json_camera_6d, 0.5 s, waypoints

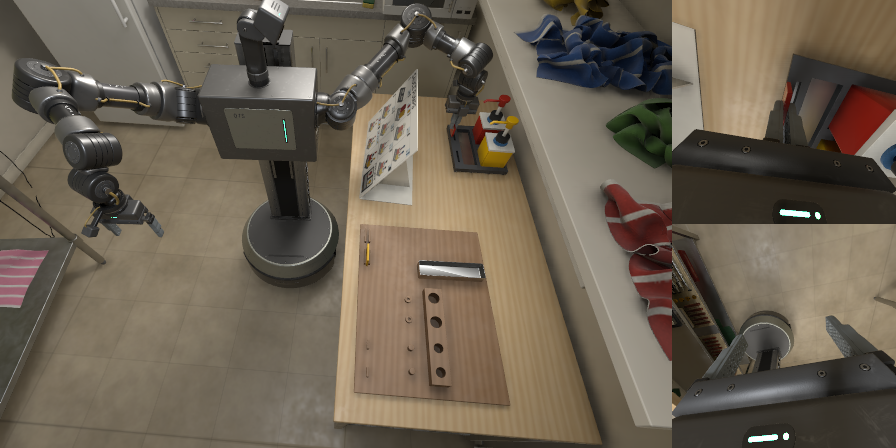R -555 21 919, -2 55 84, -100 -3 0, 110. L 471 -395 1312, -2 55 83, 100 7 -2, 5. Base. Camera 949, 2 -55 -84
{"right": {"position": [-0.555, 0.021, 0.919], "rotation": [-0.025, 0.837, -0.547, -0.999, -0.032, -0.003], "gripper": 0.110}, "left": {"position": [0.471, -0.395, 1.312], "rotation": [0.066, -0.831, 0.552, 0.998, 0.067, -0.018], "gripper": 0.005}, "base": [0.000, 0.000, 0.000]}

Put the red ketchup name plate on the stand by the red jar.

{"right": {"position": [-0.555, 0.023, 0.919], "rotation": [-0.025, 0.838, -0.545, -0.999, -0.032, -0.003], "gripper": 0.110}, "left": {"position": [0.488, -0.388, 1.319], "rotation": [0.074, -0.836, 0.543, 0.997, 0.072, -0.024], "gripper": 0.000}, "base": [0.000, 0.000, 0.000]}
